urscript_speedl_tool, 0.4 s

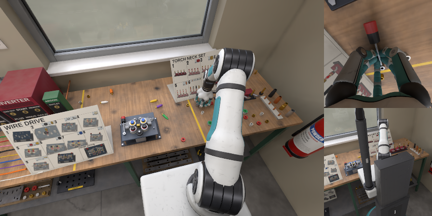R 278 834 670, 0 100 0, -85 0 -53, 11, tips 0 -14 145, 15 -4 145, 9 11 145, -10 9 144, -9 -4 142. Base. Camera 1703, 0 80 60, 100 0 0

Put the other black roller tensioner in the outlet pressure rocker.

speedl(in_tool([-0.008, 0.026, -0.002, 0.00, 0.00, 0.00]), a=5)
rq_move(219)
set_thumb([0.000, -0.034, 0.009])
set_index([0.038, -0.011, 0.013])
set_middle([0.024, 0.032, 0.014])
set_ring([-0.023, 0.031, 0.013])
set_little([-0.035, -0.012, 0.013])
set_base([0.000, 0.000, 0.000])
